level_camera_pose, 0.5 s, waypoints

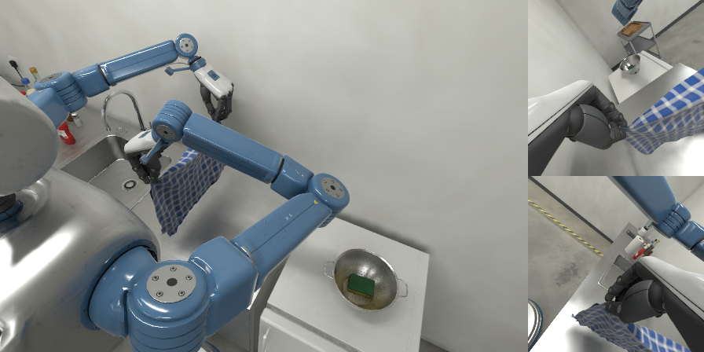R -334 689 650, 0 100 1, -90 0 44, 0, tips 26 56 177, 37 74 179, 10 66 177, -14 61 80, -31 60 72. L -161 693 991, 1 100 -1, -90 1 44, 0, tips 22 -51 178, 36 -69 178, 12 -71 179, -14 -61 79, -31 -59 72. Camera 1149, 2 72 69, 100 -3 0
R416672413500600501410500544000t500500500i500500500m500500500r500500500l500500500 L460673498501600499410501544000t500500500i500500500m500500500r500500500l500500500

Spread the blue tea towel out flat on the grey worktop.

Rt499534485i492481492m496488492l501500500 Lt503461484i493515493m495516491l501500500
